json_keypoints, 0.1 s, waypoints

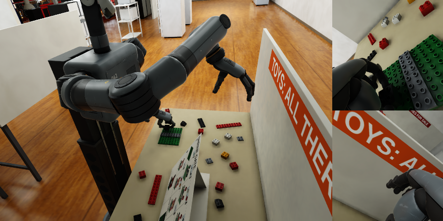R 537 50 1238, 0 0 -100, 100 0 0, 96, tips 17 -13 122, 29 106 123, 6 107 125, -18 107 121. L 136 321 787, -2 16 -99, -93 -37 -4, 14, tips 17 -24 108, 26 -66 109, 6 -45 63, -14 -42 56. Base. Camera 590 -631 1606, -36 76 -55, 92 37 -9
{"right": {"points": [536.9, 49.8, 1358.2, 478.9, 49.8, 1238.3, 594.9, 49.8, 1238.2], "thumb": [16.8, -12.7, 121.9], "index": [29.1, 106.0, 123.5], "middle": [5.6, 107.0, 124.6], "ring": [-18.0, 106.8, 121.1]}, "left": {"points": [138.2, 301.7, 905.2, 119.7, 314.5, 786.1, 151.8, 327.1, 787.5], "thumb": [17.1, -24.4, 108.2], "index": [25.7, -65.9, 109.3], "middle": [5.6, -44.9, 63.4], "ring": [-13.5, -42.4, 56.1]}, "base": [0.0, 0.0, 0.000]}

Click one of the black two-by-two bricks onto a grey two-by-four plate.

{"right": {"points": [537.0, 50.6, 1358.0, 479.0, 50.6, 1238.0, 595.0, 50.6, 1237.9]}, "left": {"points": [136.6, 306.2, 904.2, 126.8, 316.6, 784.7, 145.8, 323.4, 785.4], "thumb": [20.5, -40.6, 102.0], "index": [24.7, -50.3, 100.4], "middle": [5.6, -44.9, 63.3], "ring": [-13.4, -42.5, 56.0]}}
